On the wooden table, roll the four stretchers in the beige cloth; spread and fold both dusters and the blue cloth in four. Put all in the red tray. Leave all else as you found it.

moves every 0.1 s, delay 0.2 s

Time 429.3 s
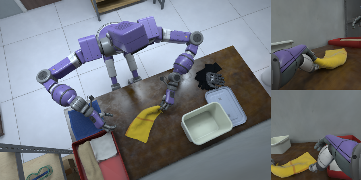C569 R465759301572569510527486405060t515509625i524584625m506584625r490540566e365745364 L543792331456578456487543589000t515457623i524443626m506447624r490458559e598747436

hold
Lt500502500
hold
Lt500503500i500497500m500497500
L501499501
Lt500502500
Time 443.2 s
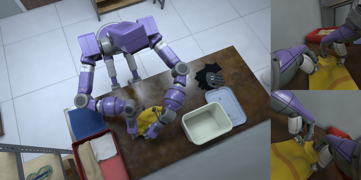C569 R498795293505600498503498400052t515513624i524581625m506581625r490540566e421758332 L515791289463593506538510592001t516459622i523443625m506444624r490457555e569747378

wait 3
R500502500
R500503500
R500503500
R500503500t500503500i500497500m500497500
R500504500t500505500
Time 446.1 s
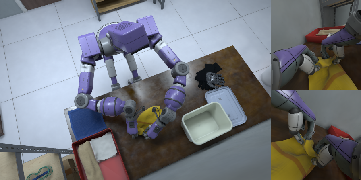C569 R498796293505600497503497400015t516535622i523566624m506566623r490540563e421759332 L516791290463592507538509592001t516459622i523443625m506444624r490457555e569747378

Rr500500497
R500504501t500498502i500499501m500500501r500501497
Rt500496502i500500501
Rt500497501m500500501r500501498
Rt499498501r500501499
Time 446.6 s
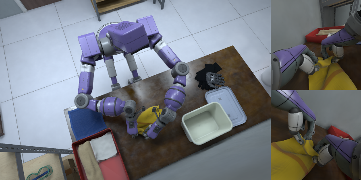C569 R498796292505600497503497400011t516537622i523563624m506564623r490541558e421759332 L516791290463592506538509592001t516459622i523443625m506444624r490457555e569747378

Rt500500501i500499500m500499501r500501501
Rt500505499i500497499m500497500
Rt501509497i500495499m500495499r500501500
Ri500495499r500500498
Rt500506498r500500498
Rm500498500
Rt500505499i499497500m500498500r500501499
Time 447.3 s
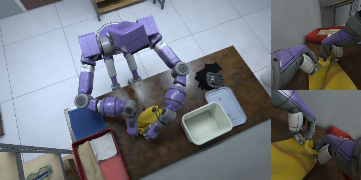C569 R499796292505600497503497400003t516541622i523559624m506559623r490543556e421759332 L516791290463592507538509592001t516459622i523443625m506444624r490457555e569747378

Rm500497500
Rt500506498i499496499
Ri500495499m500496499
hold
Rt500507498
hold
R499504501501500500500
R498498501501500499500i499495498m499496499 L500498499499499499500
R496491500501499498500t500508497 L500494499499497498500
R495482500500499497500 L501489500499496496500
R494475500499499497500 L501485501498495495500e505480502
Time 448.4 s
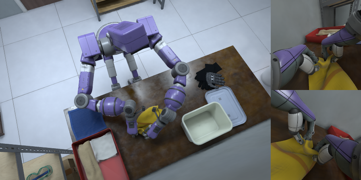C569 R498795293506600498503497400002t516541622i523558624m506558624r490543556e419758332 L516791289463593505538509592001t516459622i523443625m506444624r490457555e570746378

R495471500500499497500 L502481502498494495500
R497471500500497497500 L503479503500493496500
R498472501500496497500 L504476504500493496500
R498472501500495497500 L504472505500493496500
R499472501500495498500e494486498 L504469506500492496500
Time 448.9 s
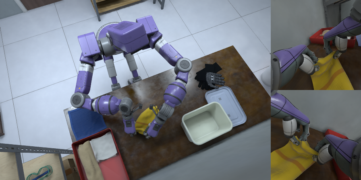C569 R496781293513599497507496400001t516541622i523558624m506557624r490543556e416753332 L517780290471596500527508596001t516459622i523443625m506444624r490457555e572735380

R499472500500495498500 L503469506501492497500
R499471499499494498500 L502471505500493497500e501475505
R498471499498494498500 L501472504498493498500
R498472499497494498500 L500471504497493498500
R499472499496494498500 L500472505497493498500
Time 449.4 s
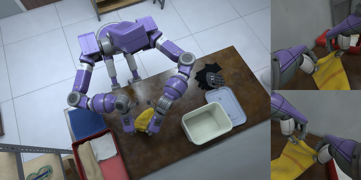C569 R496767293516599498516495401001t517541622i523558625m506557624r490543556e413747331 L518766293476597496516508598001t516459622i523443625m506444624r490457555e574723383

R500472499496493499500 L500471504497493498500
R499472498497493499500 L500472504497493498500
R499471498497494498500e496485500 L499471504497493498500
R498471498497494498500 L499472504497494498500
R498472498496494499500 L499472503496494498500e496481505
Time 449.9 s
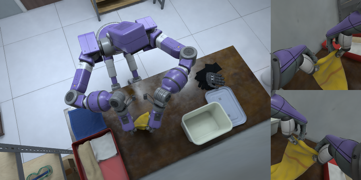C569 R496752292519598494527489405001t517541622i523558625m506557624r490543556e412741330 L518751295480597488503513599001t516459622i523443625m506444624r490457555e574714385

R498472498496494499500 L499472503496494498500e495480505
R498472497496495499500 L498472503496495498500
R497472497496495499500 L496472502496495499500
R496472497495495498500 L495473501496495499500
R495472497495495498500 L495472501496495499500e494495497
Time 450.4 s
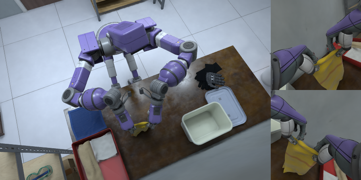C569 R495737291522597489537481409001t517541622i523558625m506557624r490543556e411734331 L518736296485597479493520598001t517459622i523443625m506444624r490457555e571705387

R495471497496495499500 L494472501495495498500e494499495
R495474496496495499500 L495474501496495499500e493499494
R496478497497496499500 L495479500497496499500e492495496
R496485498497498499500 L496485500498497499500e494495498
R499492499 L498492500
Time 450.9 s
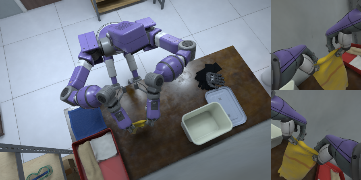C569 R493723289526595484544473414001t517541622i523558625m506557624r490543556e410729331 L515722296489595471485528595001t517459622i523443625m506444624r490457555e568703386

L500497500499500500500
hold
hold
hold
hold
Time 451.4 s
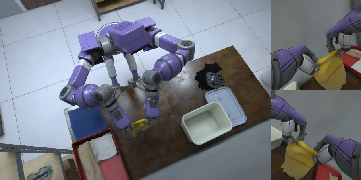C569 R492720289527595482545472415001t517541622i523558625m506557624r490543556e411728331 L514719296490594468483530594001t517459622i523443625m506444624r490457555e567702385

hold
hold
hold
hold
hold
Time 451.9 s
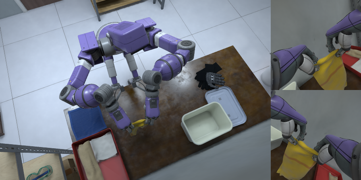C569 R492720289527595482545472415001t517541622i523558625m506557624r490543556e410728331 L514719296490594469484530594001t517459622i523443625m506444624r490457555e567702385

hold
hold
hold
hold
hold
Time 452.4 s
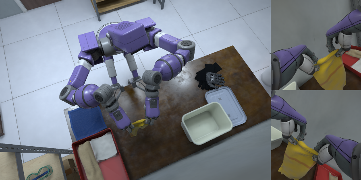C569 R492720289527595482545472415001t517541622i523558625m506557624r490543556e410728331 L514719296490594469484530594001t517459622i523443625m506444624r490457555e567702385

hold
hold
hold
hold
hold
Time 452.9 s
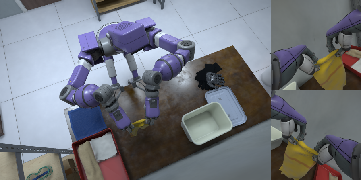C569 R492720289527595482545472415001t517541622i523558625m506557624r490543556e410728331 L514719296490594469484530594001t517459622i523443625m506444624r490457555e567702385

hold
hold
hold
hold
hold
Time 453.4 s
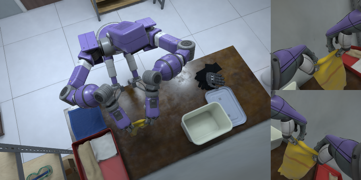C569 R492720289527595482545472415001t517541622i523558625m506557624r490543556e410728331 L514719296490594469484530594001t517459622i523443625m506444624r490457555e567702385

hold
hold
hold
B500498500
B500495500
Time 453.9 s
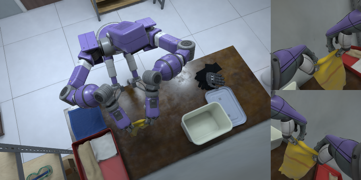C569 R492720289527595482545472415001t517541622i523558625m506557624r490543556e410728331 L514719296490594469484530594001t517459622i523443625m506444624r490457555e567702385

B500490500
B500485500
B500480500
B500476500
B500472500
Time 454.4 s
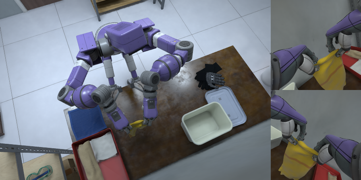C569 R488720287526595482545472415001t517541622i523558625m506557624r490543556e405728329 L510719294490594469484530594001t517459622i523443625m506444624r490457555e561702383

B500469500
B500466500
B500464500
B500462499
B500461499
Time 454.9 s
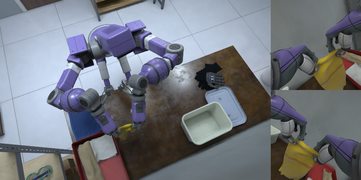C569 R473720282527595482545472415001t517541622i523558625m506557624r490543556e389728324 L495719289490594469484530594001t517459622i523443625m506444624r490457555e546702378

B500461500
B500462500
B500463500
B500464500
B500466500
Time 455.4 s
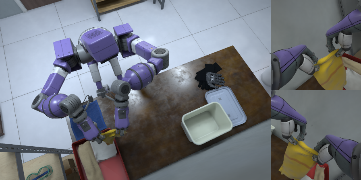C569 R452720275527595482545472415001t517541622i523558625m506557624r490543556e370728317 L474719282490594469484530594001t517459622i523443625m506444624r490457555e527702371

B500470500
B500473500
B500477500
B500480500
B500485500
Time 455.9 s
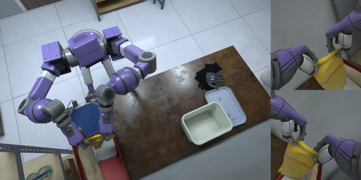C569 R438720270527595482545472415001t517541622i523558625m506557624r490543556e355728312 L460719277490594469484530594001t517459622i523443625m506444624r490457555e512702366

B500489500
hold
hold
hold
hold
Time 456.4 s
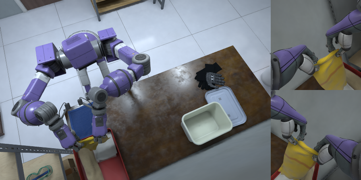C569 R432720268527595482545472415001t517541622i523558625m506557624r490543556e351728311 L454719275490594469484530594001t517459622i523443625m506444624r490457555e507702365

hold
hold
hold
hold
hold
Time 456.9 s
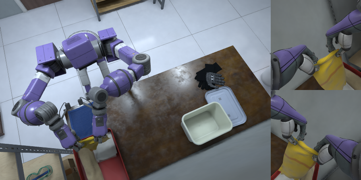C569 R433720268527595482545472415001t517541622i523558625m506557624r490543556e351728311 L455719275490594469484530594001t517459622i523443625m506444624r490457555e508702365

hold
R500500500
hold
hold
hold
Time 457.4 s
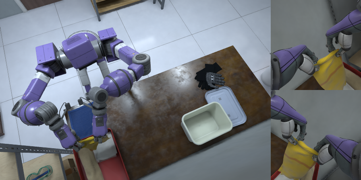C569 R433720268527595482545472415001t517541622i523558625m506557624r490543556e351728311 L455719275490594469484530594001t517459622i523443625m506444624r490457555e508702365

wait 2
R502500494499500500500 L502500495499500500500
R504500488498499499500 L504500489498499499500
R507501481497499499500 L507501483498499499500
R508501478496499499500 L508502479497499499500
R509501477496499499500 L509502478496499499500
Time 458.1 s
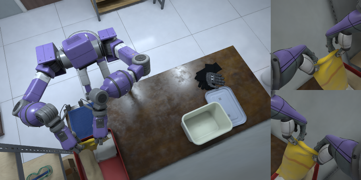C569 R434720263528594480545469416001t517541622i523558625m506557624r490543556e353729310 L456719271491594467483531593001t517459622i523443625m506444624r490457555e506703363

R509501476496499498500 L509502478496498498500
R508501477496499498500 L508502479496498498500
R508502478496499498500 L508503479496499499500e494503494
R508502478496499498500 L508504479496499499500
R508503478496499498500 L509504479496498498500
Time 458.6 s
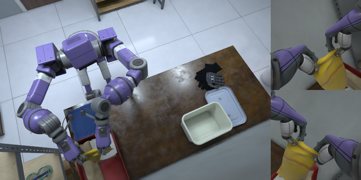C569 R439721251530592475546463420001t517541622i523558625m506557624r490543556e358730309 L460720259494592461482538591001t517459622i523443625m506444624r490457555e503706359

R508503478495499498500 L508505479496499498500
R508505477495499498500 L509506478495499499500
R509508476495500498500 L510509476495500499500
R509512476495500498500e510503498 L510512476495500498500
R508515478495500498500 L509515479495500498500
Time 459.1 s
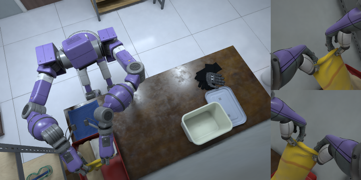C569 R444723239534589468546455424001t517541622i523558625m506557624r490543556e364732308 L465723248497589454481545588001t517459622i523443625m506444624r490457555e499710355

R506516483496500498500 L507517482495500498500
R504519490497500499500 L505519490
R501520497 L502520497e504507500
R498521504500500500500 L499521505500500500500
R496523509502500500500 L497523509502500501500
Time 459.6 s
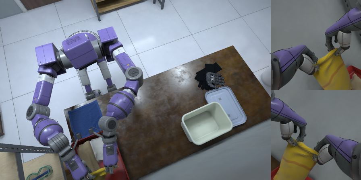C569 R447732232535586463546450426001t517541622i523558625m506557624r490543556e366737308 L468732240499586449483550585001t517459622i523443625m506444624r490457555e499716352

R495523511503500501500 L496523511503500501500
R494521512503500501500 L495521512503500501500
R494518514503500501500 L494518514503500501500
R494517516504500502500 L494518516504500501500
R493517517504500502500 L494518518504500501500e508501505
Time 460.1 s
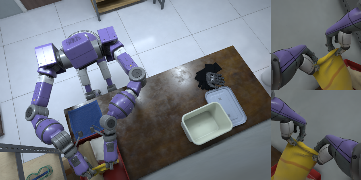C569 R445743238534588467546453424001t517541622i523558625m506557624r490543556e359744309 L466743246498588452482547587001t517459622i523443625m506444624r490457555e503720354

R493517518504500502500 L493517518504500502500
R492516518504500501500 L493515518504500502500
R493515519504500501500e486505504 L493516519504500501500
R493517518504500502500e487504504 L493516518504500501500
R493516518504500502500e487504504 L493517518504500501500
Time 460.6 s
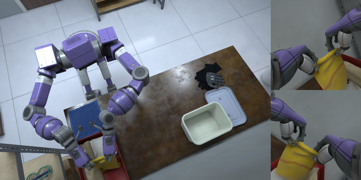C569 R441752247532591472547460421001t517541622i523558625m506557624r490543556e352749311 L462752256495591458481540589001t517459622i523443625m506444624r490457555e508721357

R492517517505500502500 L493517518505500502500
R493516517505500502500 L494517517505500502500
R493515517505499501500 L494515517505500502500
R493516519505500501500 L493516518505500501500
R492514519505500502500 L493514519505500501500e504502503
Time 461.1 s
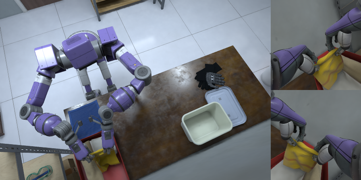C569 R437761257529593480548467419001t517541622i523558625m506557624r490543556e346752313 L458761265493593465479533592001t517459622i523443625m506444624r490457555e511724358

R492513518504500502500 L493513519504500502500e505501504
R492512519504500502500 L493512519504500502500e505501504
R492512520505500502500 L492512520505500501500e504502503
R492509520505499502500 L492509520505500501500e502500502
R492509521504499502500 L492510521504500502500e503500503
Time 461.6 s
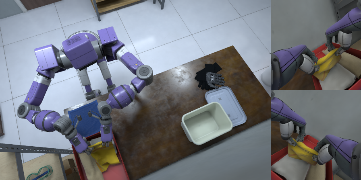C569 R433768267526596487549475416001t517541622i523558625m506557624r490543556e341754316 L454768275490596472479525594001t517459622i523443625m506444624r490457555e513725360

R493507517503500501500 L494508517503500501500e504502503
R496505511503500501500 L496505512503500501500e501500501
R497503505 L497502506e501499501
hold
hold
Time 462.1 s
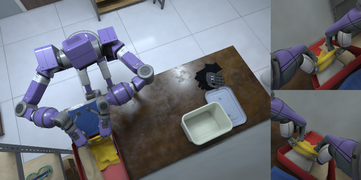C569 R430771274524597492550481415001t517541622i523558625m506557624r490543556e337754318 L451771283488597478478519596001t517459622i523443625m506444624r490457555e514725361

R500499500
R500499500
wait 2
R498500505 L499500505
R496499512501500500500 L496500512501500500500
R494498516502500500500 L494499516502500500500
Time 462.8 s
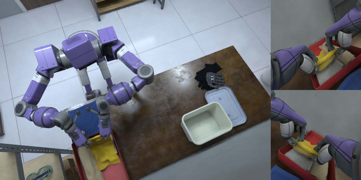C569 R430771275524597492550481415001t517541622i523558625m506557624r490543556e336754318 L451771283488597478478519596001t517459622i523443625m506444624r490457555e514725361

R494498515502501501500 L494499515502500501500
R497500507503501501500 L497501507503500501500
R501501498503500501500 L501502498503500501500
R504503488503499501500 L505503488503500501500
R507504482503500501500 L507504482503500501500
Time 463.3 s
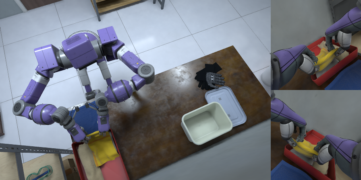C569 R428771281523597495549484414001t517541622i523558625m506557624r490543556e335754318 L449771289487597481478516596001t517459622i523443625m506444624r490457555e515725362

R508506480503500501500 L508506480503500501500
R507507481502500501500 L507507481e496502496
R507507483 L507507482501500501500
R506507483501500500500 L507507483501500501500
R507509483502500501500 L507509484502500501500
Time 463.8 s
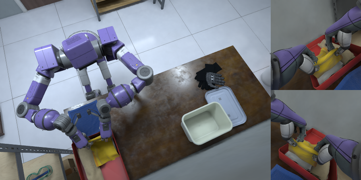C569 R431774272521598500550489414001t517541622i523558625m506557624r490543556e341755316 L452774280485598486478511597001t516459622i523443625m506444624r490457555e513727359

R506509483 L507509484
R506509484501500500500 L507510484501500500500
R506510484501500500500 L507510484502500500500
R506511485502501501500 L506512485
R506512485e510500497 L506513485501500501500
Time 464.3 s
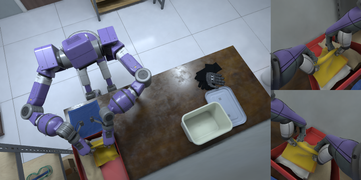C569 R435778263520598503550492414001t517541622i523558624m506557624r490543556e348756314 L456778272484598489478508597001t516459622i523443625m506444624r490457555e510730356

R505513487501500500500 L505514488
R504515489 L504514490e495504496
R503514492500500500500 L504513492e496504497
R502510495 L503510494
R501506497 L501507497
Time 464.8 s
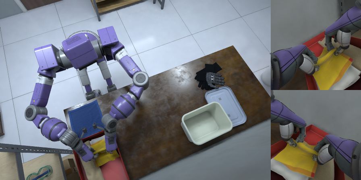C569 R437785257519598505550495414001t517541622i523558624m506557624r490543556e353757313 L458785265483598490478506597001t516459622i523443625m506444624r490457555e507734354

hold
hold
hold
hold
R500502500 L500502500501500500500
R500504500 L500503500
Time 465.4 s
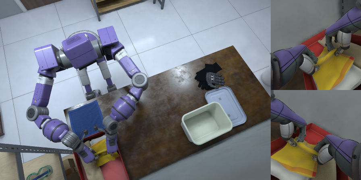C569 R438787256519598505550494414001t517541622i523558624m506557624r490543556e353758313 L459788264483598490478506597001t516459622i523443625m506444624r490457555e506735354

R500504500 L500504500
R500504500 L500504500
R500504500 L500504500
R500504499 L500504499
R500504499 L501504499
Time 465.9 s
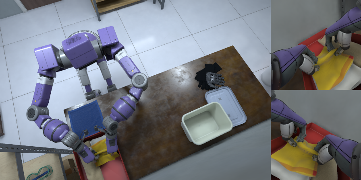C569 R438789256519598505550494413001t517541622i523558624m506557624r490543556e353759313 L459789264483598491478505597001t516459622i523443625m506444624r490457555e506736353

R500504499 L501504500
R499504500 L500504500
R499504500 L500504500
R500505500 L500505500
R500504500 L501504500
